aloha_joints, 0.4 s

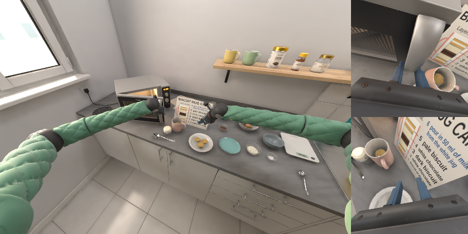R joints 74 56 -89 112 -124 48 19, 809 -209 1030, 52 33 -79, 69 -70 17, 37. L joints 66 38 -75 104 -142 70 58, 885 98 1048, 63 -11 -76, -18 -98 0, 27. Torso joints 820. Base. Head -1 38. Camera 153 -3 1591, 78 -2 -62, -2 -100 0
[1.144, 0.669, -1.311, 1.817, -2.480, 1.217, 1.004, 0.24, 1.293, 0.979, -1.556, 1.961, -2.164, 0.840, 0.323, 0.33, 0.820, 0.000, 0.000, 0.000, -0.023, 0.662]

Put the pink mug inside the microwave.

[1.111, 0.856, -1.318, 2.020, -2.370, 1.075, 0.798, 0.00, 1.243, 0.949, -1.540, 1.918, -1.975, 0.550, 0.100, 0.33, 0.820, 0.000, 0.000, 0.000, -0.020, 0.661]
